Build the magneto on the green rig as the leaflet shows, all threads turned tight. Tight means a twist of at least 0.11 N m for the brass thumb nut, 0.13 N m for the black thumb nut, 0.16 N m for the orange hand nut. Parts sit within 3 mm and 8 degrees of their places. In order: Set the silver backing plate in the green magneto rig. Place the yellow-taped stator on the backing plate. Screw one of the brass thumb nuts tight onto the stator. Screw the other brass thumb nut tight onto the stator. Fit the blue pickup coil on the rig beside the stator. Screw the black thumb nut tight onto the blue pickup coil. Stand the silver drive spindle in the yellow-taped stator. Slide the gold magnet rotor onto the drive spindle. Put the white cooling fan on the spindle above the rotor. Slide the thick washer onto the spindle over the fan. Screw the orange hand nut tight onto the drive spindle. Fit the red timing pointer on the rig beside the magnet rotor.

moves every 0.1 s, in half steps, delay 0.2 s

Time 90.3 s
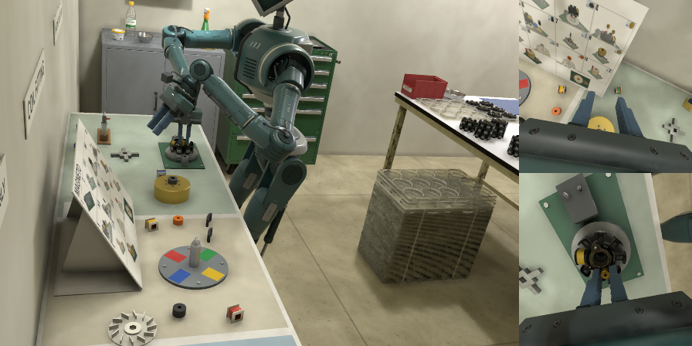C525 R458685686500600499599500511014e435609755 L443644603446579470451500587036e533639597

R498500501500550500500e501496497
R498500501502594499500
R498500501502614499500
R498500501500620500500
R500500500500620500500
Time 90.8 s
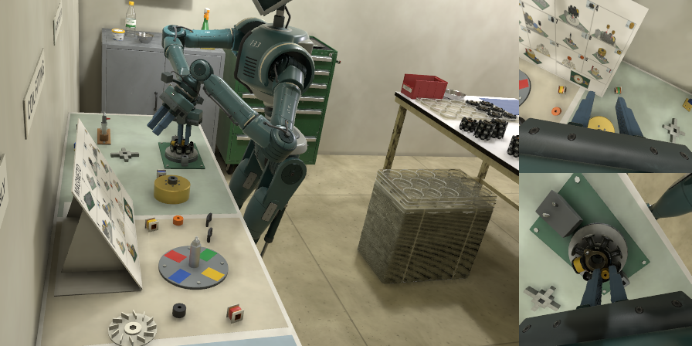C525 R458685686501600499589499455014e435609755 L443644603446579470451500587036e533639597

R500500500500620500500
R500500500500618500500
R500500500502620499500
R500500500502620499500
R500500500500618500500e500504500
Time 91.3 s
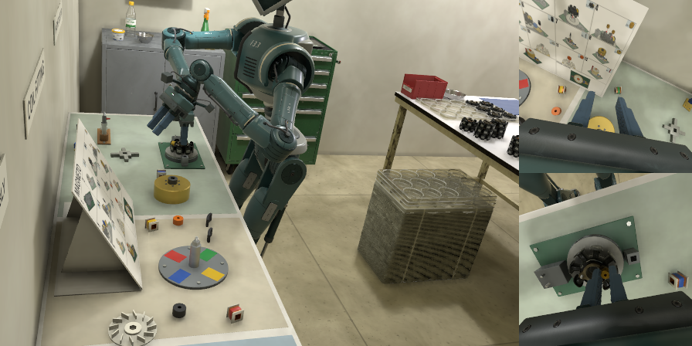C525 R458685686501600499500499400014e435611756 L443644603446579470451500587036e533639597

R500500500500618500500
R499500498500618500500
R499500498500620500500
R499500498500620500500
R499500498500618500500
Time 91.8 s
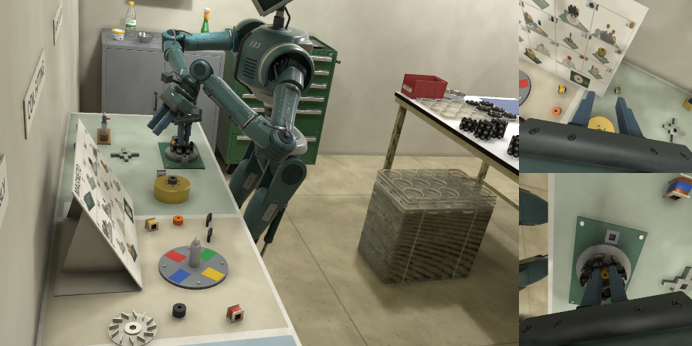C525 R458685686501600499411500454014e435613756 L443644603446579470451500587036e533639597

R499500498500620500500
R499500498500620500500
R499500498500620500500e501504497
R499500498500618500500
R499500498500618500500
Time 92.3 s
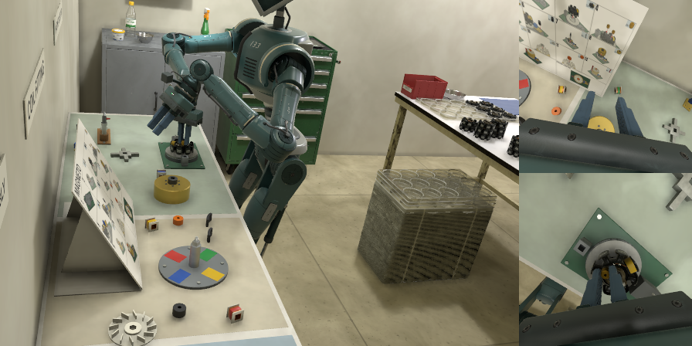C525 R458685686500600499419501559014e435616757 L443644603446579470451500587036e533639597

R499500498500620500500
R499500498500620500500
R499500498499620498500
R497500499500618500500
R497500499500618500500
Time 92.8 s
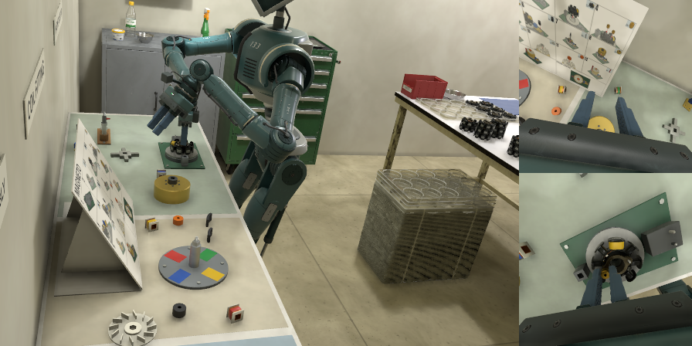C525 R458685686500600499516501599014e435620757 L443644603446579470451500587036e533640597

R497500499500612500500
R497500499500572500500
R499500498500526500500
hold
hold
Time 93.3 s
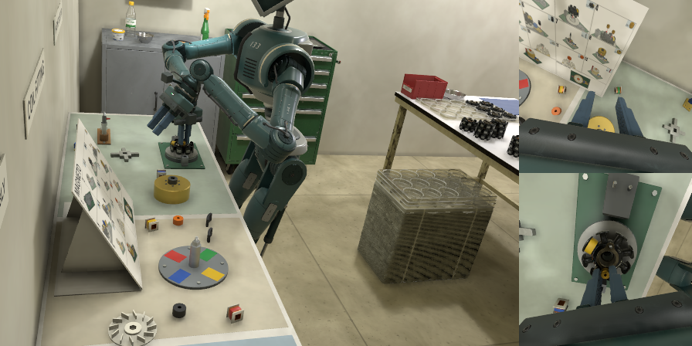C525 R458685686500600499579500561014e436623758 L443644603446579470451500587036e533640597

R497500499500500500510
hold
R500500500
R503500501500498500500
R503500501500490500500
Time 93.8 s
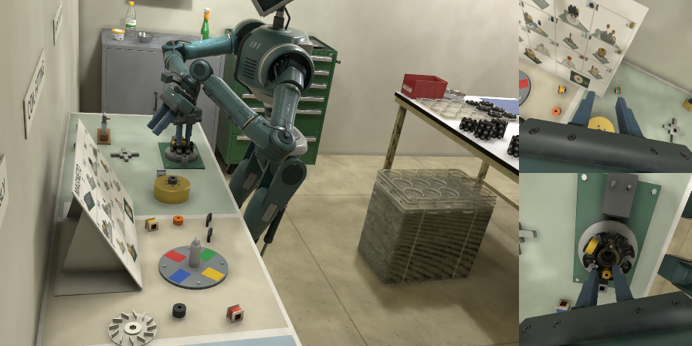C525 R457685686500600499580500560024e436623758 L443645603446579470451500587036e533640597

R500500500500450500500
R500500500500406500500
R500500500500386500500
R500500500500382500500
R500500500500380500500
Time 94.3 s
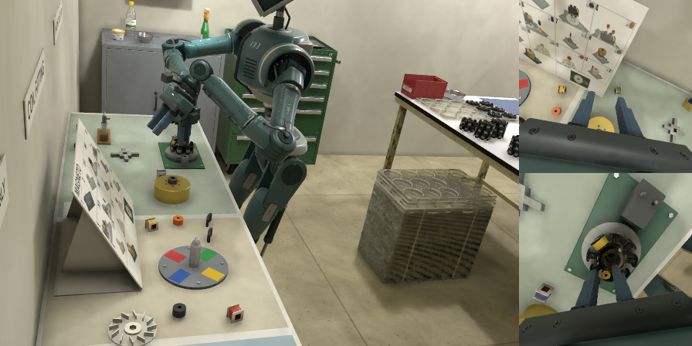C525 R458685686500600499534501594024e435621758 L443644603446579470451500587036e533640597

R500500500500380500500
R500500500500382500500
R500500500500382500500
R500500500500380500500
R500500500500380500500
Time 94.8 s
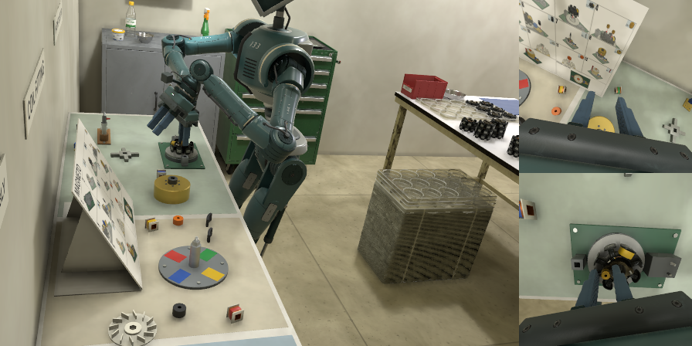C525 R458685686500600499432501573024e435617757 L443644603446579470451500587036e533640597

R500500500500380500500
R500500500499382498500
R500500500499382498500e499484498
R500500500500380500500
R500500500500380500500
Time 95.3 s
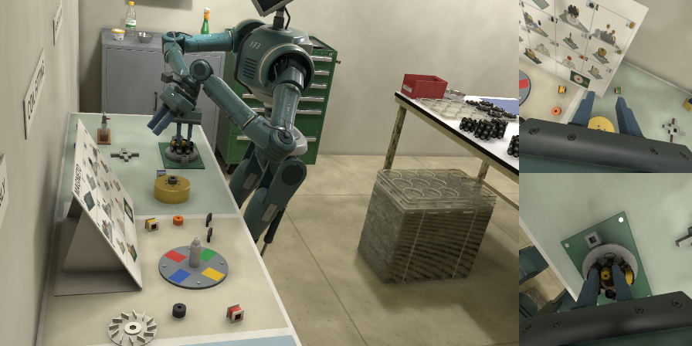C525 R458685686501600499404501472024e435614756 L443644603446579470451500587036e533639597

R500500500500380500500
R498500501498380501500
R500500500500382500500
R500500500500382500500
R500500500500380500500
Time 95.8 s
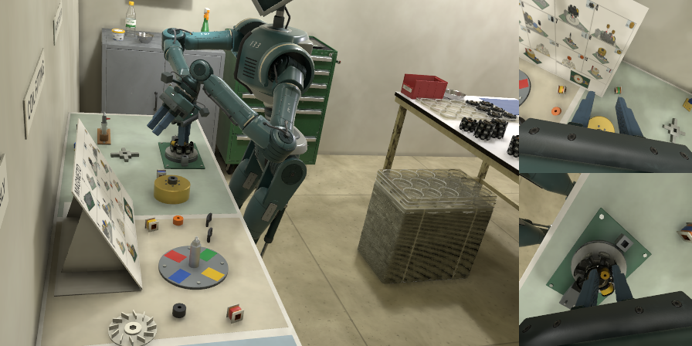C525 R458685686500600499482499402024e435611755 L443644603446579470451500587036e533639597

R500500500500380500500
R500500500500380500500
R500500500500382500500
R500500500500382500500
R500500500500382500500
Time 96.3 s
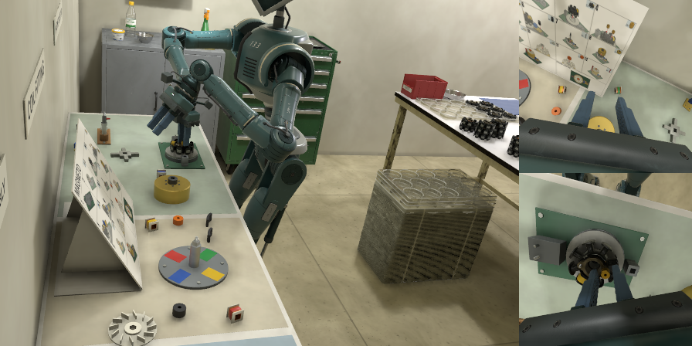C525 R458685686500600499580499439024e435609755 L443644603446579470451500587036e533639597

R500500500500388500500
R500500500500428500500
hold
hold
R500500500500500500500
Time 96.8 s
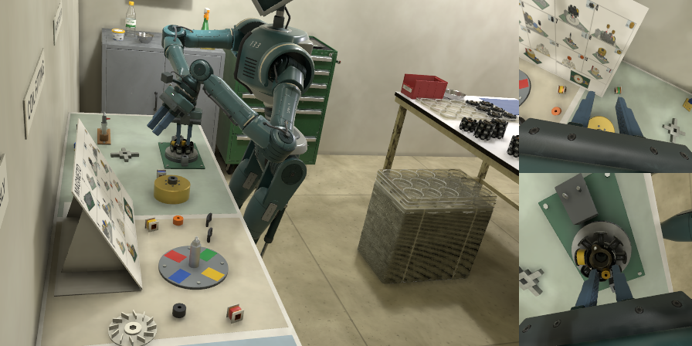C525 R458685686500600499599500510024e435608754 L443644603446579470451500587036e533639597

hold
R500500500500500500476
hold
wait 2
R498500501500508500500
R498500501500550500500
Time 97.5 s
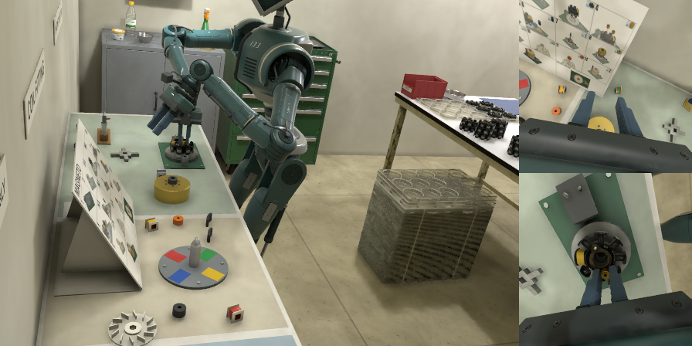C525 R458685686500600499599500511014e435608754 L443644603446579470451500587036e533639597

R498500501500594500500
R498500501500614500500
R500500500500618500500
R500500500500618500500e500502500
R500500500502620499500
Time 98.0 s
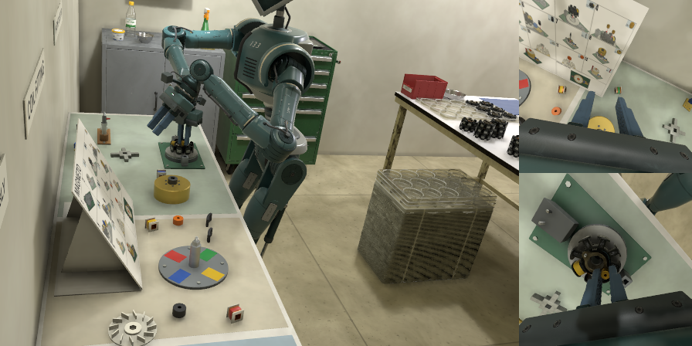C525 R458685686500600499584499446014e435610755 L443644603446579470451500587036e533639597

R500500500502620499500
R500500500500620500500
R500500500500618500500
R500500500500618500500
R499500498500620500500
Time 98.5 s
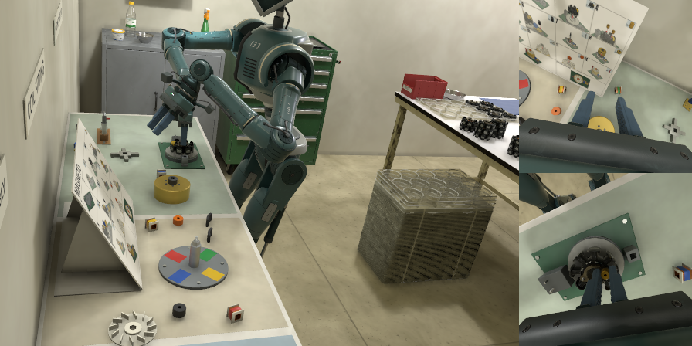C525 R458685686501600499489499401014e435611756 L443644603446579470451500587036e533639597

R499500498500620500500
R499500498500620500500
R499500498500618500500e500502500
R499500498500618500500
R499500498500620500500
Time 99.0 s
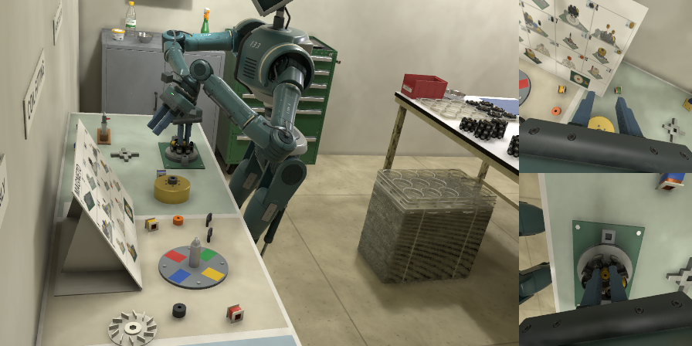C525 R458685686501600499406500465014e435614756 L443644603446579470451500587036e533639597

R499500498500620500500
R499500498500620500500
R499500498500620500500
R499500498500618500500
R499498498500620500500
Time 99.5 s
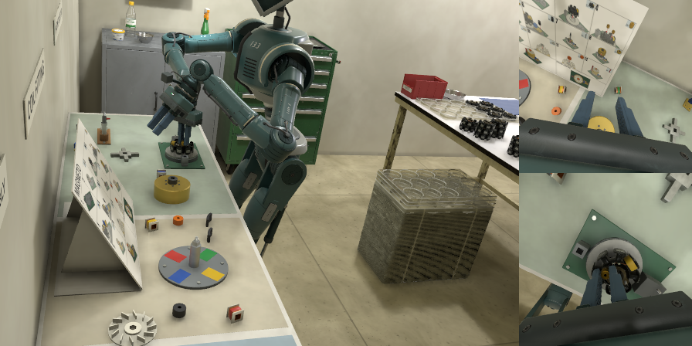C525 R458686686500600499426501568014e435617757 L443644603446579470451500587036e533639597

R499498498500620500500
R499498498500620500500
R499498498500620500500
R499498498499618498500
R499498498499610498500e502512504
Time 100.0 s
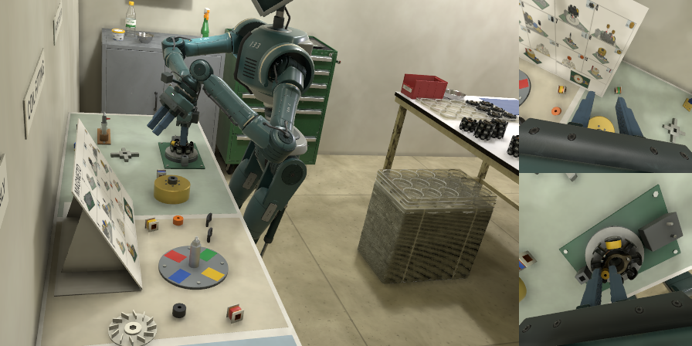C525 R458686686500600499527501596014e436621757 L443644603446579470451500587036e533639597

R499498498500570500500
R499498498500528500500
hold
hold
R499498498500498500510
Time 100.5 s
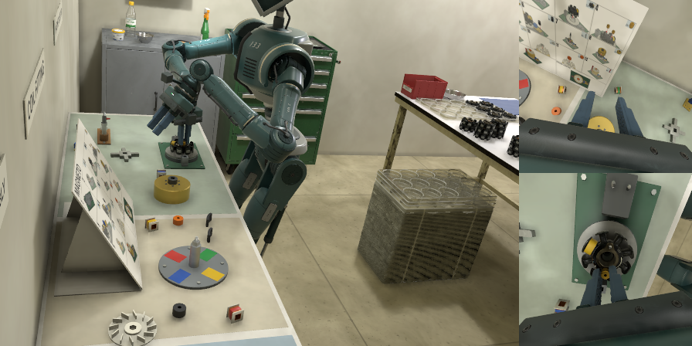C525 R458686686500600499580500560014e436623758 L443644603446579470451500587036e533639597

hold
R500500500
hold
R501500502500492500500
R500500500500452500500
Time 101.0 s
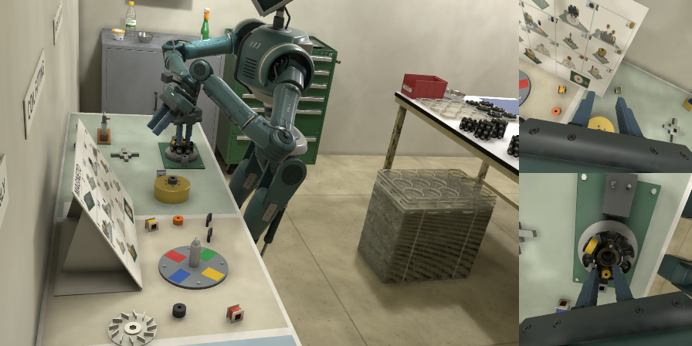C525 R458685686500600499580500561024e436623758 L443644603446579470451500587036e533639597

R500500500500408500500
R500500500500386500500
R500500500500380500500
R500500500500380500500
R500500500500382500500
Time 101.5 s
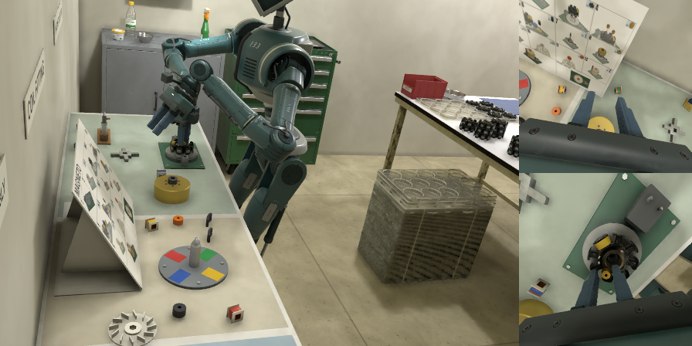C525 R458685686500600499524501597024e435620757 L443645603446579470451500587036e533639597

R500500500500382500500
R500500500500382500500
R500500500500382500500
R500500500500382500500
R500500500499382498500
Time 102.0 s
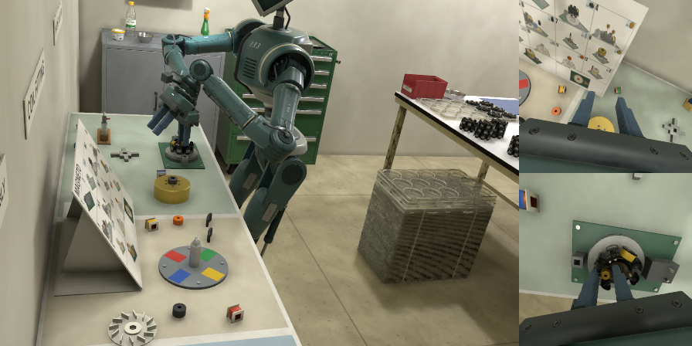C525 R458685686500600499425501566024e435616757 L443644603446579470451500587036e533639597

R500500500499382498500
R500500500498382501500
R500500500498382501500
R500500500500382500500e500484496
R500500500500382500500
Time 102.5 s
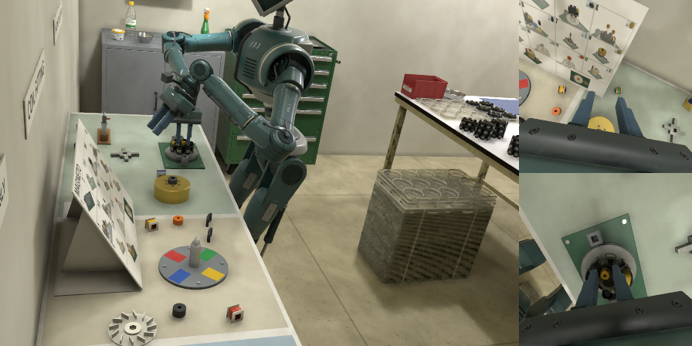C525 R458685686500600498407500463024e435613756 L443644603446579470451500587036e533639597

R500500500500382500500
R501500502500382500500
R500500500500382500500
R500500500500382500500
R500500500500382500500
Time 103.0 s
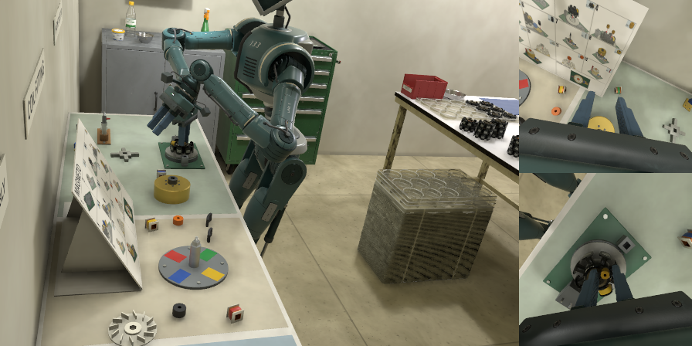C525 R458685686501600499490499401024e435610755 L443645603446579470451500587036e533639597

R500500500500382500500
R500500500500382500500
R500500500500382500500
R500500500500382500500
R500500500500390500500
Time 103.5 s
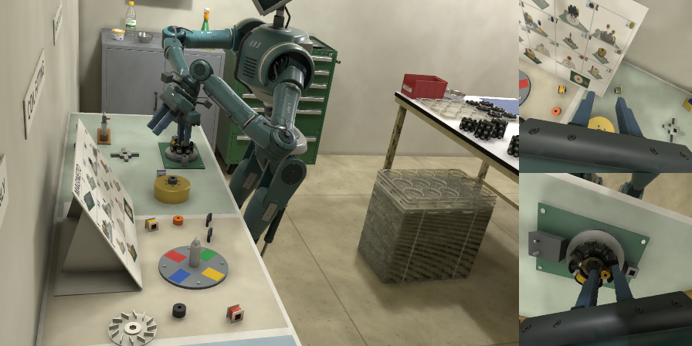C525 R458685686501600499583499445024e435609754 L443644603446579470451500587036e533639597

R500500500500430500500
hold
hold
hold
R500500500500500500476
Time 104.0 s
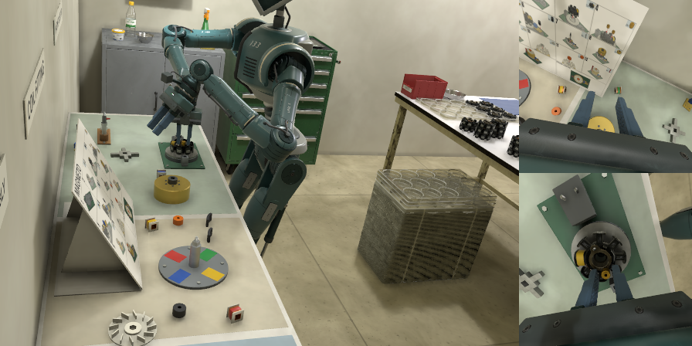C525 R458685686500600500600500506024e435608754 L443644603446579470451500587036e533639597

hold
hold
hold
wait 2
R498500501500526500500
R498500501500574500500
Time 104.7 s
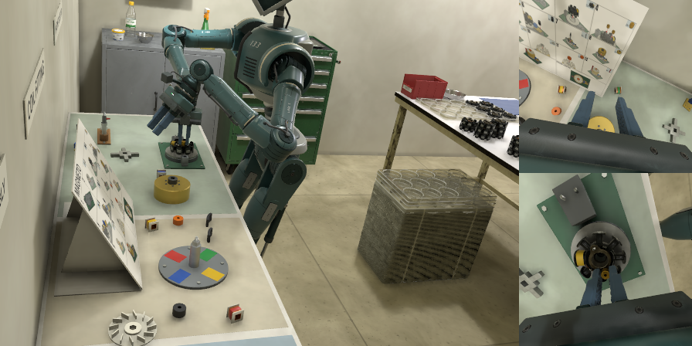C525 R458685686500600500600500506014e435608754 L443644603446579470451500587036e533639597

R498500501500608500500
R500500500500618500500
R500500500500618500500
R500500500500618500500e500502500
R500500500500618500500
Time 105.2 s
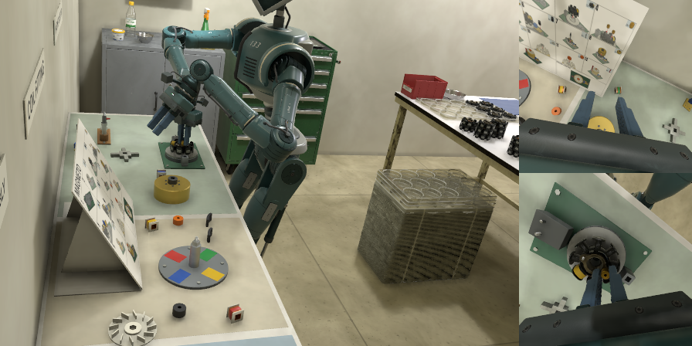C525 R458685686501600499574499433014e435610755 L443644603446579470451500587036e533639597

R500500500500620500500
R500500500500620500500
R500500500500620500500
R499500498500620500500
R499500498500618500500
